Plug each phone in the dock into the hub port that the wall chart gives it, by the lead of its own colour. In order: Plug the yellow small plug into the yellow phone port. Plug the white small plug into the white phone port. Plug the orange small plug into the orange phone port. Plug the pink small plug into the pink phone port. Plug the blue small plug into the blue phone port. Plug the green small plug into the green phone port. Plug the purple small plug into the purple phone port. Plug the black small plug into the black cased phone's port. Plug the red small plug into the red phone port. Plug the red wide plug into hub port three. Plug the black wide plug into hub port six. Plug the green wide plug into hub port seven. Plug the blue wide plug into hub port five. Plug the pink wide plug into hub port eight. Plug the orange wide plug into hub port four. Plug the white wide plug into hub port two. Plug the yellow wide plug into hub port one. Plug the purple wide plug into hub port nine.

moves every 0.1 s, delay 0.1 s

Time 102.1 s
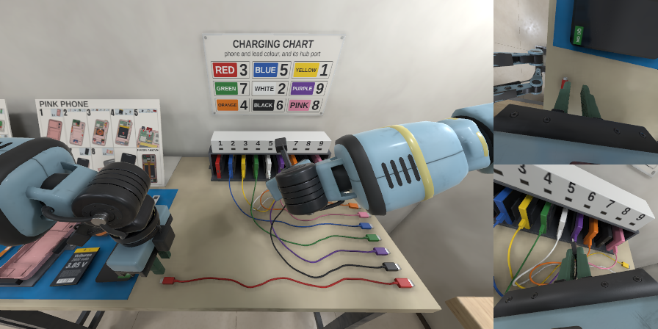C537 R530582346509559580586455524007e592516289 L455599289500600499501501600021e383525272 E500537

R523501509494509514500 L499502490
R523501509494509514500 L500501497
R523501509493509514500
R523501508493509514500
R521501507494508513500
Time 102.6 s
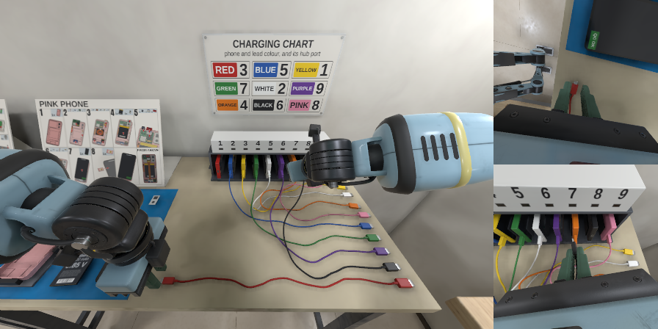C537 R543582351504571571598482512007e607520283 L455600286500600500499500600021e381526271 E500537

R519501507495507512500
R514500506496506509500
R508500503498503505500
R503500501499501502500
R502500501499501501500
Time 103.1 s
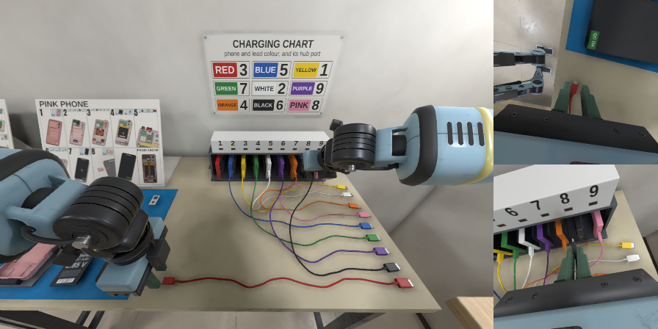C537 R550583354499576565600499502007e615524279 L455600286500600500499500600021e381526271 E500537

hold
hold
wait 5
R503511501e500503501 L500508500
R506522503e500506502 L500515500
R507527506e500513504 L500516500500501500500
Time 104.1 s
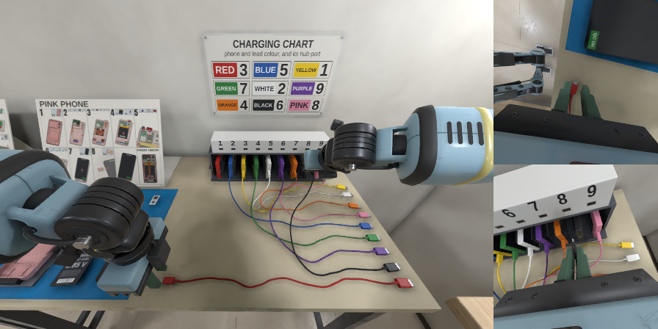C537 R551584354499577564600500501007e615524279 L455601286500600500499500600021e382526272 E500537

R506526507e500513504 L500512500
R505521508 L501506499
R503514508
R501507508 L500501500
R500503508
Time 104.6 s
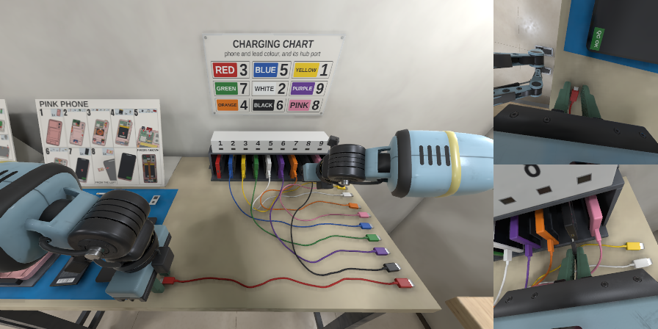C537 R554596358499577564600500501007e615530281 L455606286499600500500500600021e382529273 E500537

R500501509
R500501509
R500501510
R501502512 L500501501499500500497
R501502513 L500501502
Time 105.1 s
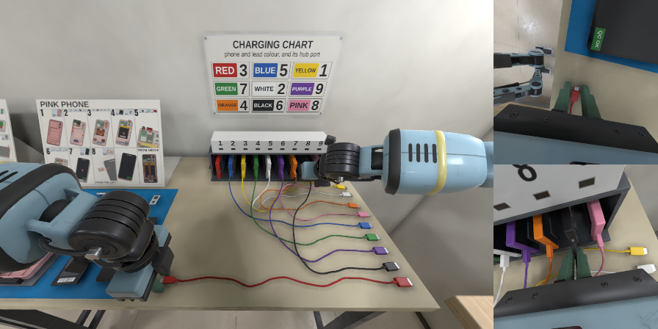C537 R554597362499577564600500502007e613531283 L455606286499600500500500600021e382529274 E500537

R501502509
R501501505
R501501502
hold
R500500502
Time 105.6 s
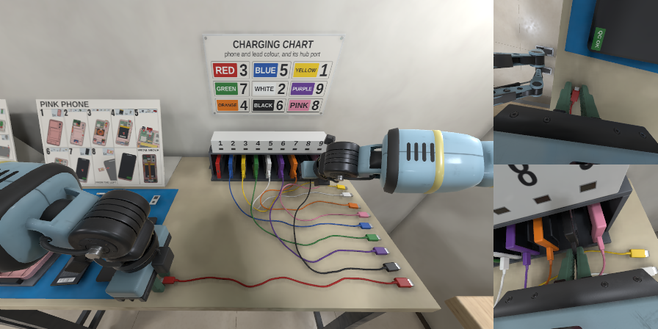C537 R554597362499577564600500501007e613531283 L455606285500600499500501600017e382529273 E500537

hold
hold
R500500502501500500513 L500501501500500500482
hold
R500501501500500500500
hold
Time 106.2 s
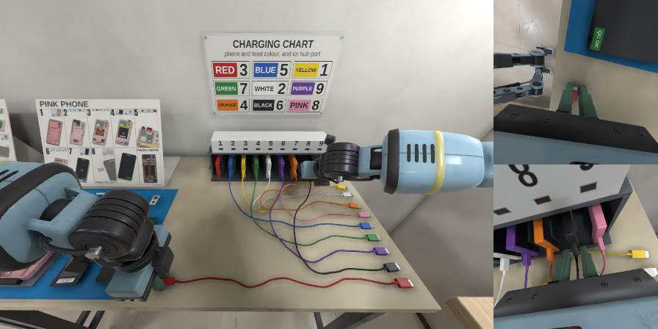C537 R554597362499576564600500501020e613531283 L455606285500600499500501600012e382529273 E500537

R500495494
R500485484
R492479476501498497504 L500494502
R478480471503496493500 L500482503e498488495
R466484470505494489500 L501476514499502500500
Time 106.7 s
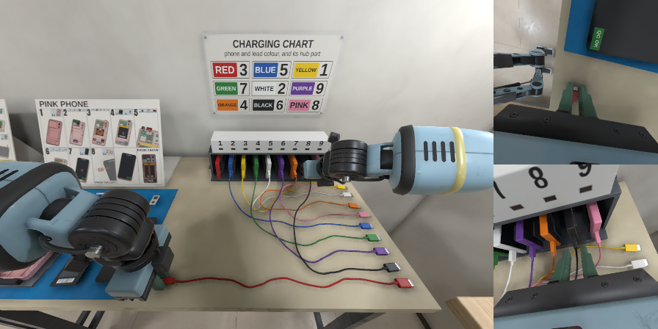C537 R552592356499576565600499503023e615528280 L455605286499600499500501600012e382528273 E500537

R459488472506492487500e470483515 L504480532498506501500
R456491475506491487500e462481517 L506486545497508501500
R456491475506491486500e458482517 L507490549496509502500
R455490474506491486500 L507492549496509502500
R455490474507491486500 L507492549496509501500
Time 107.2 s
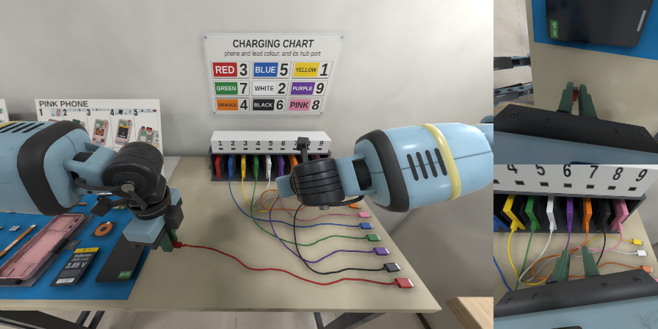C537 R531585340506568573595474516024e598519287 L457595303498600495511506599012e388524277 E500537

R456491475506491486500 L510491548496510501500
R458491477506491486500 L515489545496511502500
R463492480507491486500 L523486540496513502500
R471494484507491486500 L530483534495514502500e552497520
R477496488506491486500 L536481528494515503500
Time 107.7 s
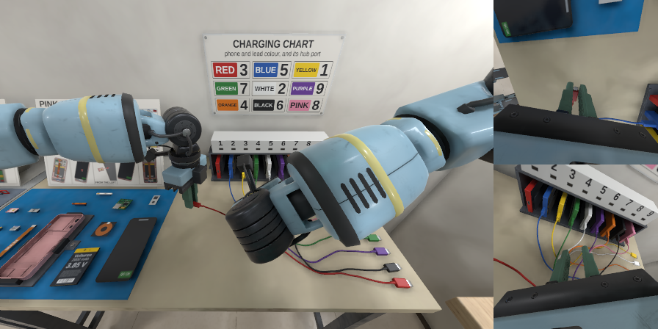C537 R509581327509555583581447526024e570512292 L464589328493599486530515594012e407526289 E500537

R483497492506491486500 L540480524494515503500
R487497495506491486500 L539483514494515502500
R489497497507491486500 L535488503494515502500
R491498498507491486500 L528493495496512502500
R493499499506491486500 L519497491497508502500
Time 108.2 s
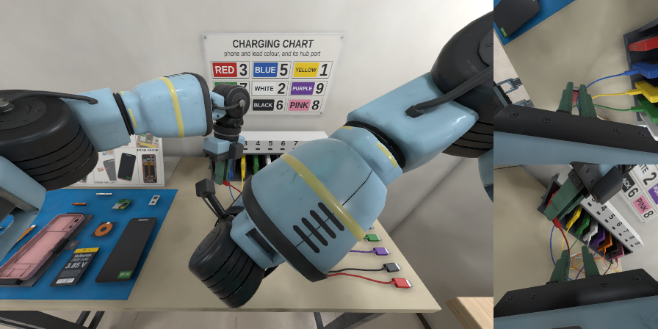C537 R499579323507540591556423530024e552508289 L486579337483596477556529578012e442526295 E500537

R494499500506491486500 L509499493498504501500
R494500501507490486500 L503500497
R494501503506491486500 L500501499
R494501506506492487500e494504501
R496502510505494490500e500509505 L500500500
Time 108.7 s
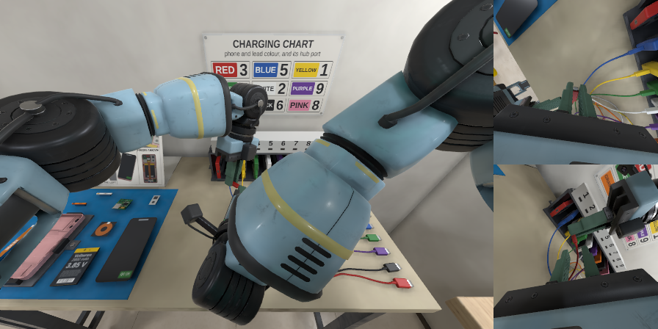C537 R496579323500528596531409527024e546506286 L490579335480595476560531574012e444526295 E500537

R498504515503496494500e503507505
R498504517
R499504515
R500503511
hold
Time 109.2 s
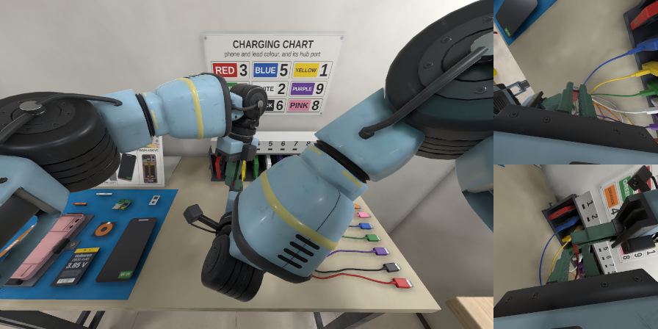C537 R494581331496523597520405524024e546510288 L490579335480595476560531574012e444526295 E500537

R500500501
R500500500500500500476
hold
hold
hold
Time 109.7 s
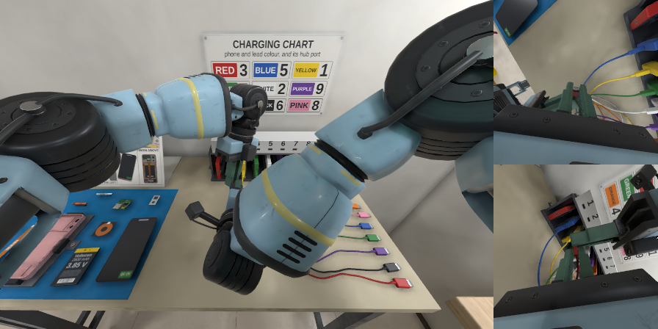C537 R495581332496523597520405523008e546510289 L490579335480595476560531574012e444526295 E500537

L500499500500501500510
L500499500500501500509
hold
hold
L499500501
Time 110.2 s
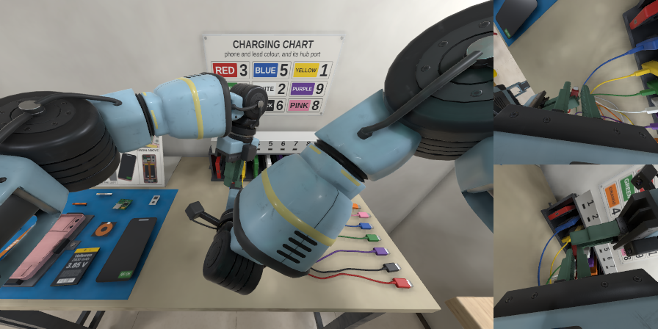C537 R495581332496523597520405524007e546510289 L490579335480595476560531573021e444526295 E500537

L494498506
L489496511
L489496511
L491497509
hold
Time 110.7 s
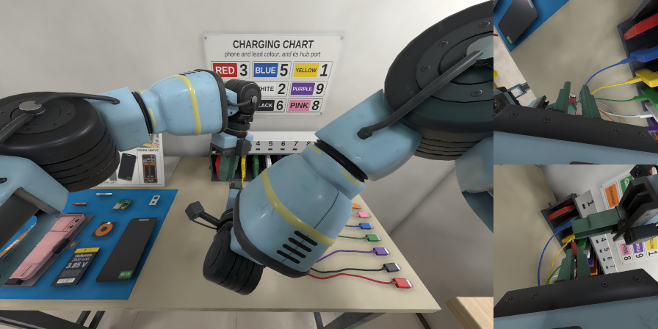C537 R495581332496523597520405524007e546510288 L486577339480595476560531573021e444526295 E500537

L499500501
hold
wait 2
R501500503498502504500 L485500496501498499500
R502499507496505508500 L469500492503496498500
R502499510495507511500 L456499490504495497500
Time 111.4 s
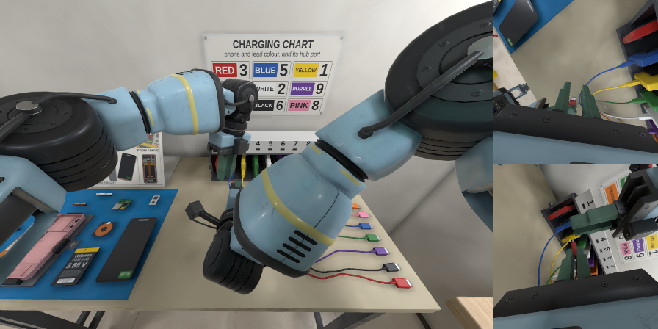C537 R495581333497524597522406524007e547510289 L483577339480595477560530574021e440526295 E500537

R503500512494508513500 L450499488504494497500e438489487
R505500513493509514500 L447500487504494497500e438490482
R504499513493509514500 L447500487505494497500
R503499512493509514500 L447499487505494498500
R502501512494509514500 L447500487504494498500
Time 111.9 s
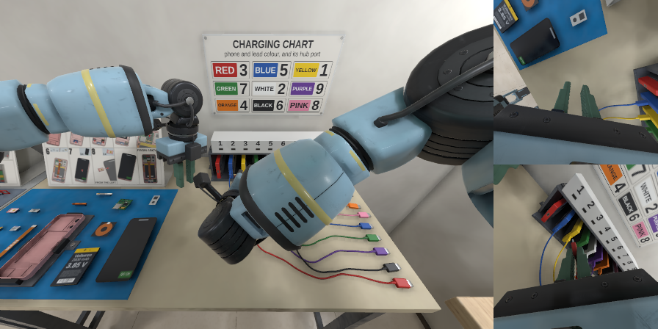C537 R496580339505536593548417530007e554513292 L456577332488598484553520583021e407521287 E500537

R501500512494509514500 L448500485504493497500
R500500511493509514500 L450500482505494497500e453502464
R498500510493509514500 L457500472505494498500
R497501510494509514500 L466499461504494498500
R494501509494509514500 L478499453504494498500
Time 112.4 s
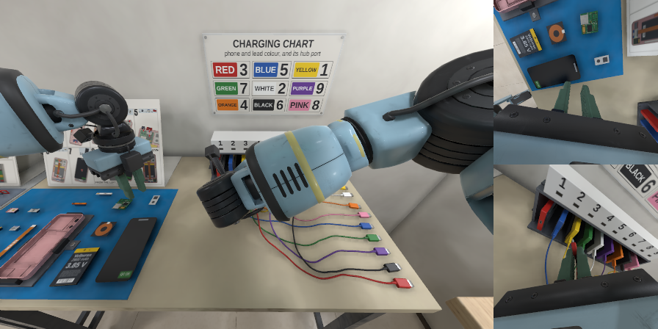C537 R496580345509550586573438529007e560517294 L429577321494600492543510590021e380523268 E500537

R492502508493509514500 L488499448504495498500
R490501507494508514500 L493499448503495498500
R488502507494508514500 L495500451502496498500
R485503506494509514500 L497500463502497499500
R482503505493509514500 L498500477501498499500
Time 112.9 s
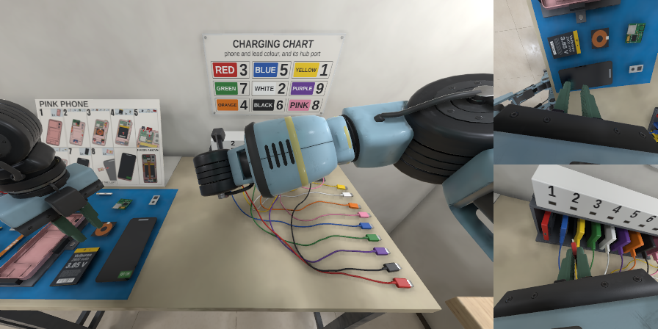C537 R491581350508563578591463521007e560523296 L421577294499600499535501594021e363530245 E500537

R481503505493509514500 L499500490
R481503505494509514500 L500500497
R481503504494508513500
R483502504495507512500
R488501502497505509500
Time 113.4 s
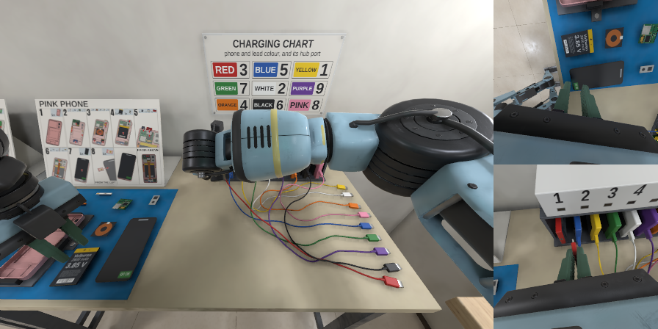C537 R480582352502574567600492506007e553530297 L421577288500600500533500594021e361532240 E500537

R493501501498503505500
R496500501499502503500
R498500501499501501500
hold
R500500500500500500500
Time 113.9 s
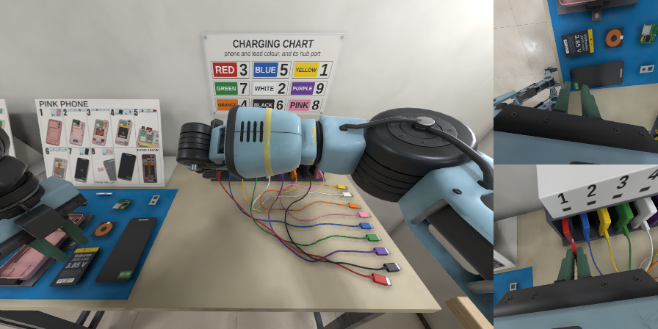C537 R477582353499576564600500501007e551531297 L421577288500600500533500594021e361532240 E500537

hold
hold
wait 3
R497511502
R494522504
R493527506
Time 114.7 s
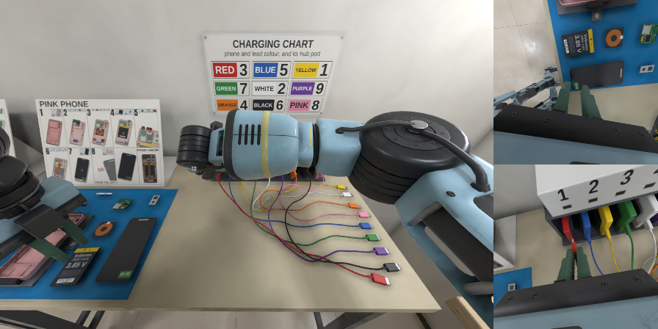C537 R476586354499577564600500501007e550532297 L421577288500600500533500594021e361532240 E500537

R494525508
R496520508
R498514508
R498507509
R499503509
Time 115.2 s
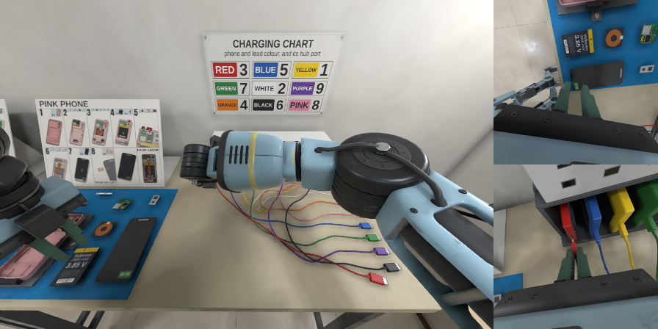C537 R474597358499577564600500501007e546540297 L421577288500600500533500594021e361532240 E500537

R500502509
R501502509
R501502510
R501502512
R501502509
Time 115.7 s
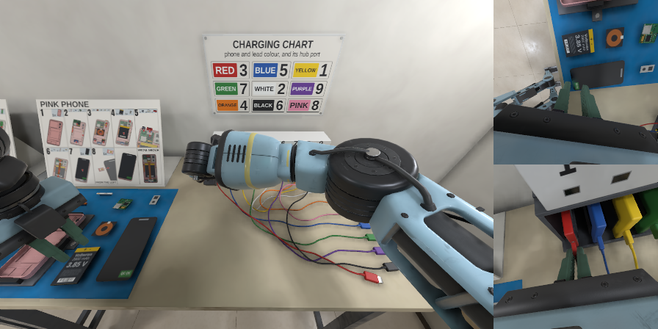C537 R473597362499577564600500501007e543542297 L421577288500600500533500594021e361533241 E500537

hold
R501501505
R501500502
R501500501
hold
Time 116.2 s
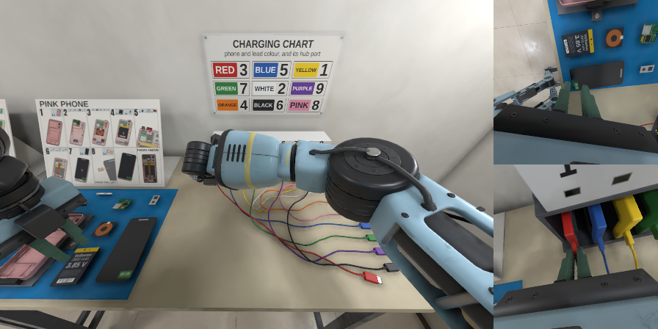C537 R473597361499577564600500501007e544541296 L421577288500600500533500594021e361532240 E500537

hold
R501500502500500500513
hold
hold
hold
R500495493
